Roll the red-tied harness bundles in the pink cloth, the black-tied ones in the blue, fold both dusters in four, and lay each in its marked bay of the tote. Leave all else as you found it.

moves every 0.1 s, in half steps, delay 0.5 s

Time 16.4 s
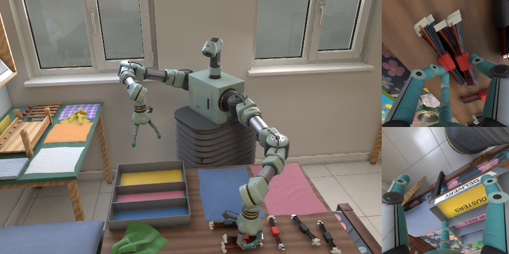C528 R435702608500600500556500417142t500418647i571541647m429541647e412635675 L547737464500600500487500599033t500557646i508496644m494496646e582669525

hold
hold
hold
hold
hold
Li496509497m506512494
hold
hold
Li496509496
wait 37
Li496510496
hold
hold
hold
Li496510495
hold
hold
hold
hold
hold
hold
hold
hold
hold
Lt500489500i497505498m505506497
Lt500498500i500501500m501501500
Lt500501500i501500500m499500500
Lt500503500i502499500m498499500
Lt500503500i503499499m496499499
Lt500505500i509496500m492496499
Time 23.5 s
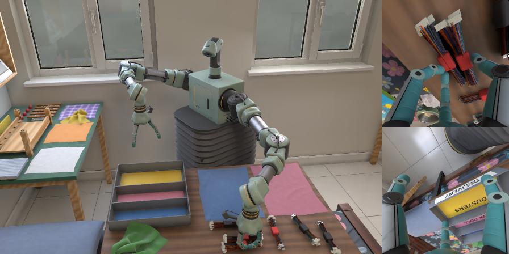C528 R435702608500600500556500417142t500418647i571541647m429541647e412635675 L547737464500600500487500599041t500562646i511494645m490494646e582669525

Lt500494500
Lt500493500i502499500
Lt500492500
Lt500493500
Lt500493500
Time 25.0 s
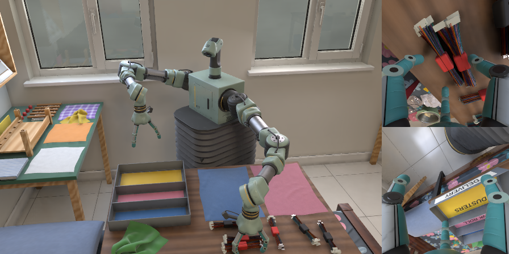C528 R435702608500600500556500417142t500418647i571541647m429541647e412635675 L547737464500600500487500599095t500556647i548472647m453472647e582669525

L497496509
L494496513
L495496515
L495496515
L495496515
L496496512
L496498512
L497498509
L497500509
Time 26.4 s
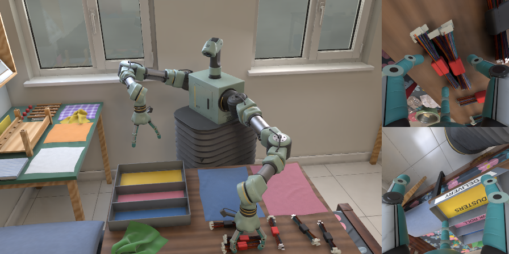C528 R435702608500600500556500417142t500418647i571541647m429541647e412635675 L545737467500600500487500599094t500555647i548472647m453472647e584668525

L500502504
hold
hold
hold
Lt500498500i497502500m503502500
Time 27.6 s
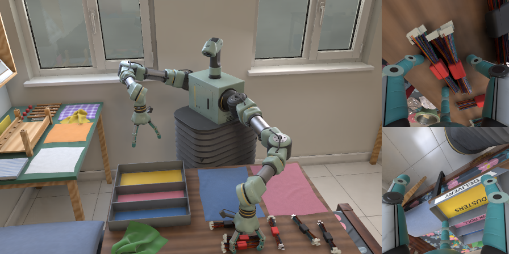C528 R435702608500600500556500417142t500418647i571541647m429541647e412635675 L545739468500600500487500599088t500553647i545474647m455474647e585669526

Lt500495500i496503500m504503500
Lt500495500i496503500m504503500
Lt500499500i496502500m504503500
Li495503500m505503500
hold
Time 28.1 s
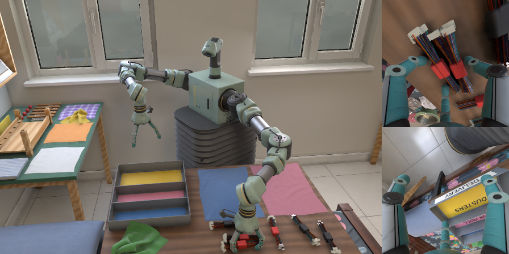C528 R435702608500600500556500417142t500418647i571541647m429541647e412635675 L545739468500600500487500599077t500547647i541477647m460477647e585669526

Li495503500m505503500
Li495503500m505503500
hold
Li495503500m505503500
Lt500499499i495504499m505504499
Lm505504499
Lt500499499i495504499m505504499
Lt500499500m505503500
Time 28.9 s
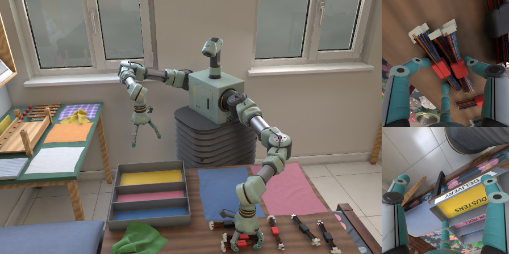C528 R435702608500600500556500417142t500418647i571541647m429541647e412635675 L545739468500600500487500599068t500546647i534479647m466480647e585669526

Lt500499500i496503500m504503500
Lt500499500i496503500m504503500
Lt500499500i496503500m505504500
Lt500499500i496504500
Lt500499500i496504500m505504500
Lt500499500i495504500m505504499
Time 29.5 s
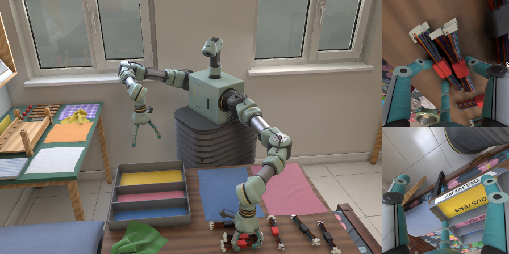C528 R435702608500600500556500417142t500418647i571541647m429541647e412635675 L545739468500600500487500599062t500549647i529482647m471482647e585669526

Lt500499500i495504499m506504499
Lt500499500i495504499m506504499
Lt500499500i495504499
Lt500499500i495504500m505504500
Lt500499500
Lt500499500i495504500m505504500
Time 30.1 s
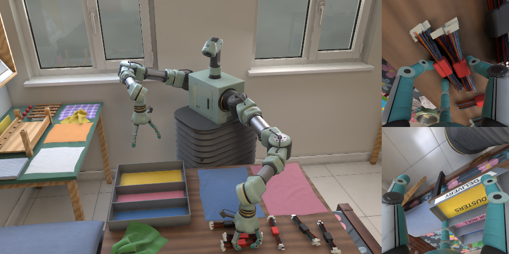C528 R435702608500600500556500417142t500418647i571541647m429541647e412635675 L545739468500600500487500599056t500551647i524485647m476485647e585669526

Lt500499500i495504499m506505499
L499498503t500499500i494504499m506505499
Lt500499500i494504499m506505499
Lt500499500i495504499m506504499
Lt500499500i500501499m506505499
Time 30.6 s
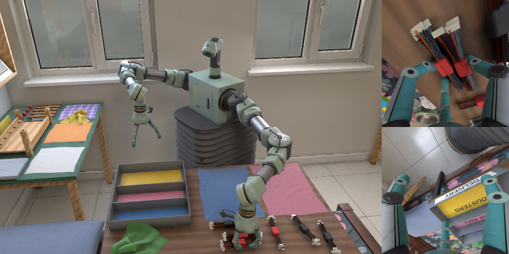C528 R435702609500600500556500417142t500418647i571541647m429541647e412635675 L545739468500600500487500599050t500553647i519488647m480487648e585669526

Lt500499500m506505499
Lt500499500m505504499
Lt500499500m506505499
Lt500499500
Lt500497500i499501500m502503499
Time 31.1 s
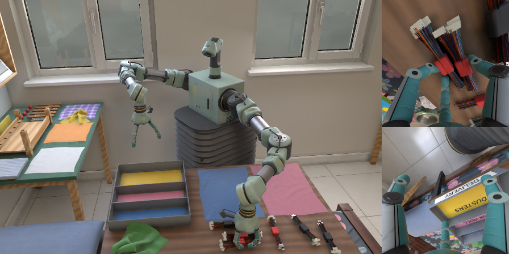C528 R435702608500600500556500417142t500418647i571541647m429541647e412635675 L545739468500600500487500599043t500555647i514491647m486490647e585669526

Lt500491500i493505497m507506495
Lt500484499i486509492m514510490
Lt500479498i482511489m518513487
Li487510491m515513489
Lt500479497i490509493m512513490
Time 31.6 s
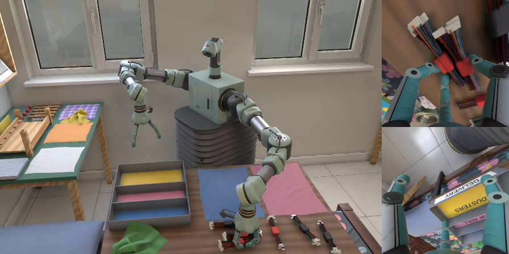C528 R435702608500600500556500417142t500418647i571541647m429541647e412635675 L545739468500600500487500599042t500556647i515491646m490493648e584669526

Lm511514491
Lt500480498i491510494
hold
Lm511515490
Li492511493m510516490
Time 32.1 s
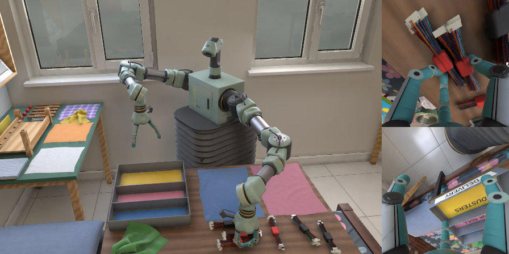C528 R435702608500600500556500417142t500418647i571541647m429541647e412635675 L545739468500600500487500599032t500554647i508493643m495493644e584669526

Lm509516490
Li493511493
Li493511494
Li494511494m508516491
Lt500480497
hold
Li495511494m507516491
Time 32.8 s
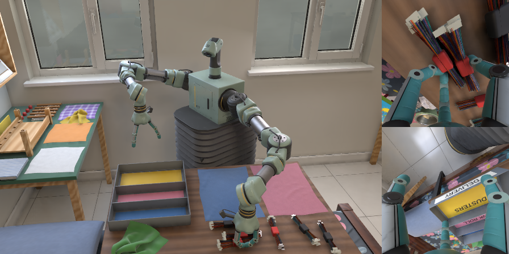C528 R435702608500600500556500417142t500418647i571541647m429541647e412635675 L545739468500600500487500599032t500554647i508494643m495494645e584669526

Li495510495
Li495510495m506516492
Li496510496
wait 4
Lm506516493
Li497510496
Li497511496
hold
hold
Li497511496m505515493
hold
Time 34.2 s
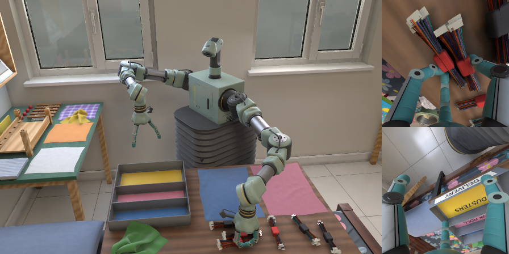C528 R435702608500600500556500417142t500418647i571541647m429541647e412635675 L545739468500600500487500599032t500556646i509495644m495496645e585669526

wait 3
L500492504
L500486504
L500476504
L501468502
L502462503
L505458508
L514454522
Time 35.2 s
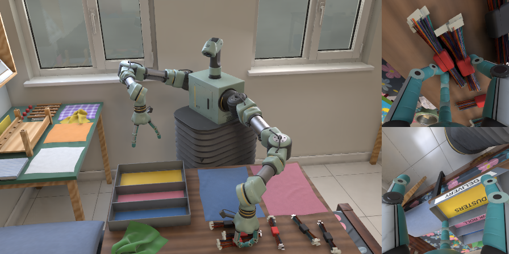C528 R435702608500600500556500417142t500418647i571541647m429541647e412635675 L545739468500600500487500599032t500556646i509496644m495496645e585669526

L522452534
L526456538m504515493
L525462536
L519474526
hold
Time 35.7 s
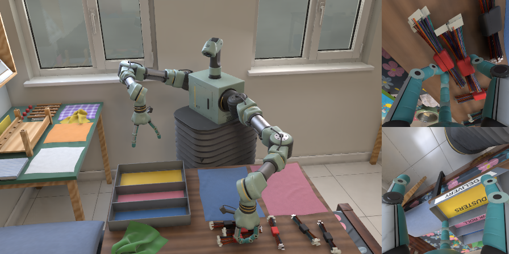C528 R435702608500600500556500417142t500418647i571541647m429541647e412635675 L546732469500600500487500599032t500556646i509496644m495496645e587667526

hold
hold
hold
hold
hold
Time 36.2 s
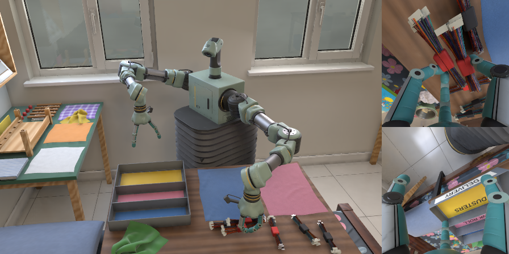C528 R435702609500600500556500417142t500418647i571541647m429541647e412635675 L550727474500600500487500599032t500556646i509496644m495496645e594664529

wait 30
L512492516
L524490530
L547486551500502500500
L562486567
L574486578
L578488585
L579488587
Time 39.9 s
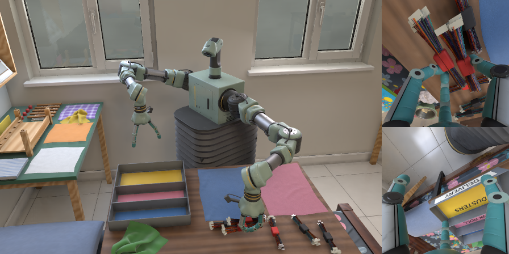C528 R435702608500600500556500417142t500418647i571541647m429541647e412635675 L551727476500600500487500599032t500556646i509496644m495496645e596663530

L579490587501502502500e581474567
L580492589e581480574
L579494587
L579496587i496511495
L580496589
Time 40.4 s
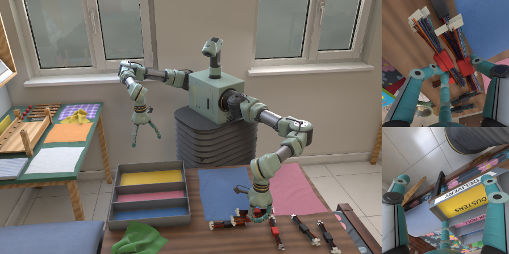C528 R435702609500600500556500417142t500418647i571541647m429541647e412635675 L564725489500600499488501599032t500556646i509496644m495496645e613657540

L585498593502502499500
L590500599e565478601
L596506605e566486614
L597510607500502500500e562488622
L597514607e553490623
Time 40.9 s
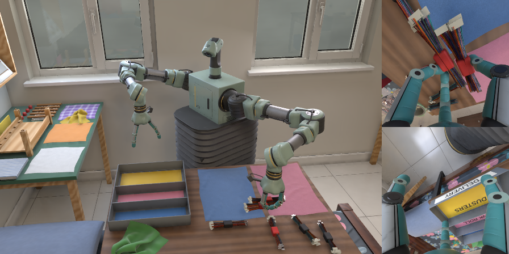C528 R435702608500600500556500417142t500418647i571541647m429541647e412635675 L579724506500600499489500599032t500556646i509496644m495496645e628653556

L591516601501502502500e544488621
L579518590501502502500e532490605
L564518573e520488580
L545520552500502500500e510484553
L529520534e503482527
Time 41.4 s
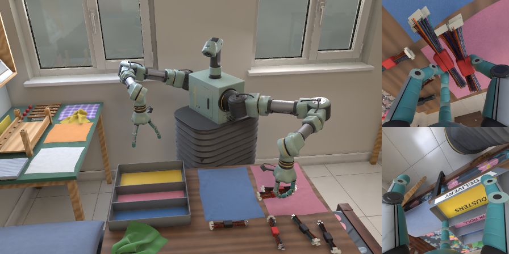C528 R435702609500600500556500417142t500418647i571541647m429541647e412635675 L597726525500600499490501600032t500556646i509496644m495496645e640649578

L515524519e499486506
L508526512e495492489
L504530507e495496482
L503530505e495496482
L503528505e494496480
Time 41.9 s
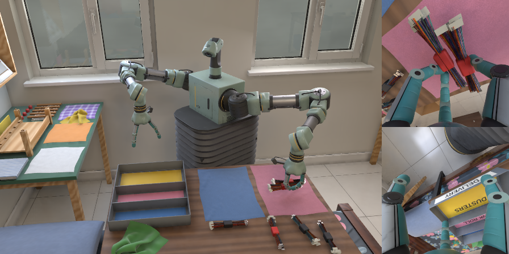C528 R435702609500600500556500417142t500418647i571541647m429541647e412635675 L609731539500600500492500600032t500556646i509496644m495496645e645647594

L502522503e495496484
Le495496484
hold
hold
L499498503
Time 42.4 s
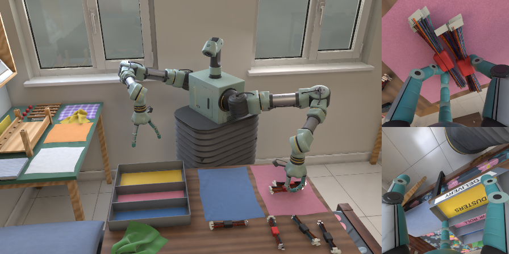C528 R435702608500600500556500417142t500418647i571541647m429541647e412635675 L610737540500600500492500600032t500556646i509496644m495496645e644645593

hold
hold
hold
hold
hold
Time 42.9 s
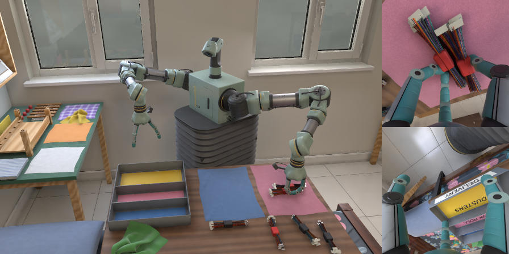C528 R435702608500600500556500417142t500418647i571541647m429541647e412635675 L610739540500600500492500600032t500556646i509496644m495496645e644645591

Lt500488500i497505498m504506497
Lt500499500i500501500m500501500
Lt500501500i501499500m499499500
Lt500503500i503499500m497499500
Lt500503500i504499500m496499500
Lt500506500i511495501m489495500
Lt500513500i525485502m475487501
Lt500516500i536479502m464481501
Li530482501m466481501
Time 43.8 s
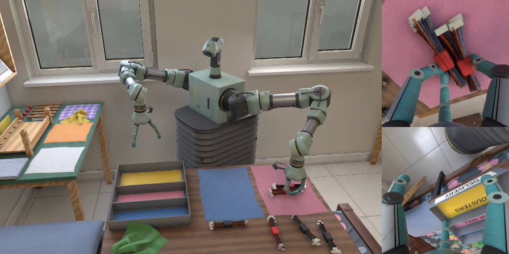C528 R435702608500600500556500417142t500418647i571541647m429541647e412635675 L610739540500600500492500600036t500559646i510494644m494494645e644645591

Lt500503500m477487500
Lt500497500i508495499
Lt500494501
Lt500493500m498499500
Lt500493500
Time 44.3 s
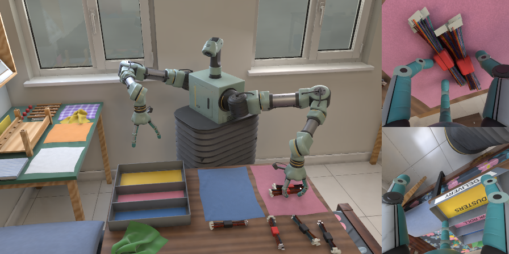C528 R435702608500600500556500417142t500418647i571541647m429541647e412635675 L610739540500600500492500600097t500576646i542476647m462478647e644645591

Lt500493500
Lt500494500
Lt500493500
Lt500493500
L501496502
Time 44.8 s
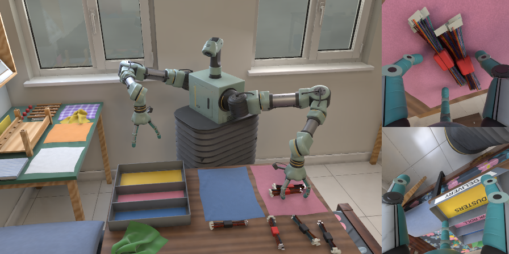C528 R435702608500600500556500417142t500418647i571541647m429541647e412635675 L610739540500600500492500600106t500567647i550472646m450471647e644645591

L501488502500498500500t500498500
L501476502500496500500t500499500
L500458504500490500500
L500446504500486500500
L500444504500486500500
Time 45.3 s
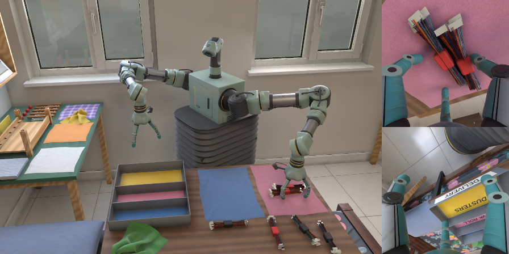C528 R435702608500600500556500417142t500418647i571541647m429541647e412635675 L610739540500600500492500600100t500559647i550472646m450471647e644645591

L500452504500488500500e498480515
L500466504500492500500e498490508
hold
hold
L501496502
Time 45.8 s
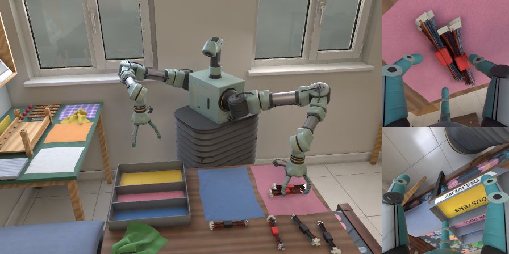C528 R435702609500600500556500417142t500418647i571541647m429541647e412635675 L610731540500600500485500599100t500558647i550472646m450471647e643641593

hold
hold
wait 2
L501498502
hold
hold
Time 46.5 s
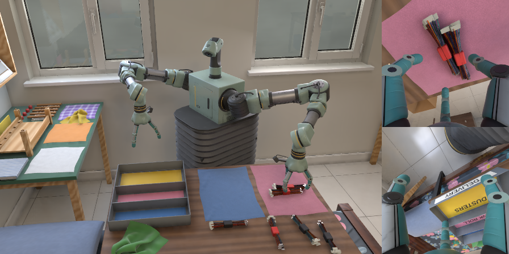C528 R435702608500600500556500417142t500418647i571541647m429541647e412635675 L610728540500600500482500598100t500558647i550472646m450471647e643639595

L495494492500492500500t500493500i493504500m506504500
L490490480500484500500t500488500i489506500m510506500
L479486464500472500500i489506500m510506500
L473482451500462500500t500493500i489506500m510506500
L467482441500454500500t500491500i496502500m504502500
L465482437500452500500t500496500i496502500m505503500e484518434
L463484436500450500500t500495500i497501500m504502500e483524433
L463484436500450500500i496502499m504502499
L462486434498450501500t500492498i489506498m510506497
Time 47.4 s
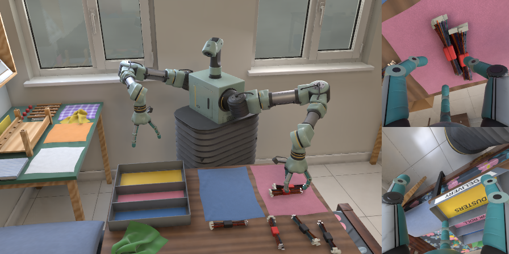C528 R435702608500600500556500417142t500418647i571541647m429541647e412635675 L607726534500600500468500595073t500546647i537479646m461478647e642640590

L462488434500450500500t500497499i497502500m504502499
L462490434500450500500t500500501i502499501m499499501
L463494436500450500500t500503501
L463496436497450499500i503498501m497498501
L463498436497450499500e466528436
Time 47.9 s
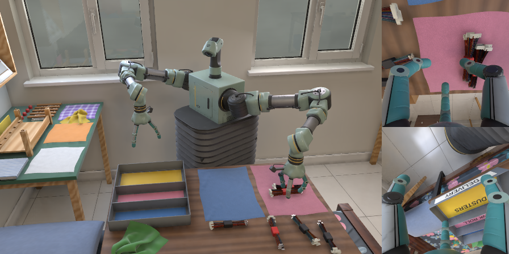C528 R435702608500600500556500417142t500418647i571541647m429541647e412635675 L600724521500600501439499579056t500537646i530482645m469482645e639643578

L462500434499450498500
L462502434500452500500
L462506434500452500500
L462508434498452501500
L461510435497450499500
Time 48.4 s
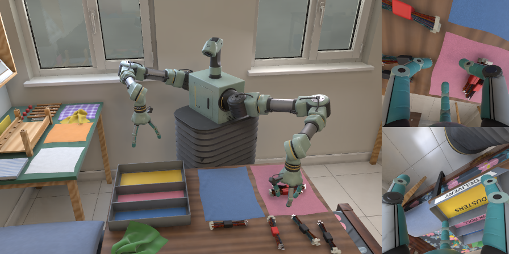C528 R435702608500600500556500417142t500418647i571541647m429541647e412635675 L594723510500600500418500557062t500539647i534480647m467480647e633646565

L461514435497450499500
L462516437500450500500
L463518438500452500500
L468516447500458500500
L475514457499468498500
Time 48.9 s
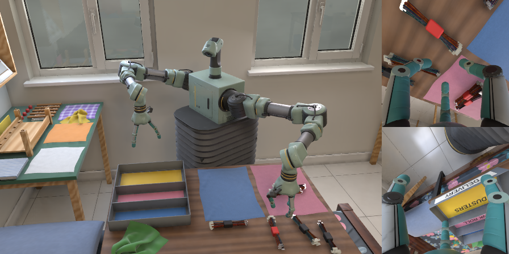C528 R435702608500600500556500417142t500418647i571541647m429541647e412635675 L587725496500600500404500527062t500539647i534480647m467480647e626651553

L484508475497480499500
L492502488
hold
hold
L499496503500500500500
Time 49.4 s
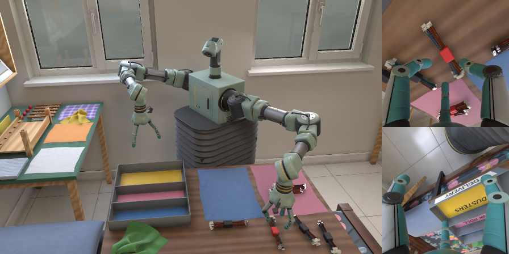C528 R435702608500600500556500417142t500418647i571541647m429541647e412635675 L579729484500600501400500495062t500539647i534480647m467480647e616656543

hold
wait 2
L501506502
L503518501
L504536500500502500500
L504546500
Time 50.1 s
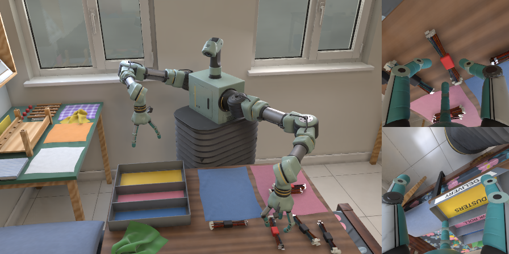C528 R435702608500600500556500417142t500418647i571541647m429541647e412635675 L579729482500600500400500493062t500539647i534480647m467480647e615657542

L504546500500504500500
L503538501
L503524501
hold
hold
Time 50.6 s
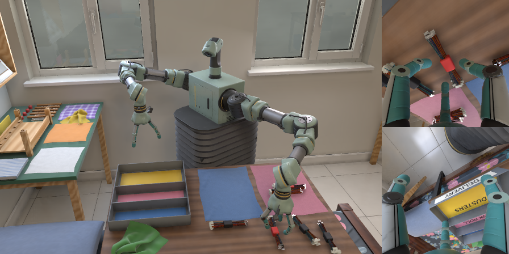C528 R435702608500600500556500417142t500418647i571541647m429541647e412635675 L579735482500600500400500493062t500539647i534480647m467480647e614657541

hold
hold
Lt500495500i496503500m504503500
hold
Lt500495500i496503500m504503500
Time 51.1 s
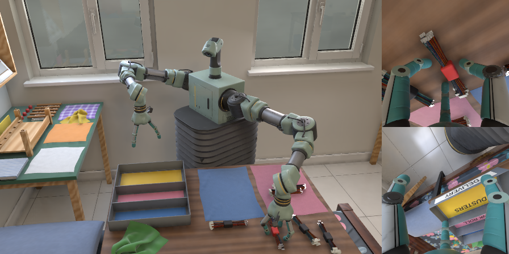C528 R435702609500600500556500417142t500418647i571541647m429541647e412635675 L579739482500600500400500495062t500539647i534480647m467480647e613658540

Lt500495500i495503500m504503500
Lt500495500i495503500m504502500
Lt500495500m505502500
Lt500495500i495503500m505502500
Lt500495500i495503500m504502500
Lt500495500m504503500
Lt500495500i495503500m504503500
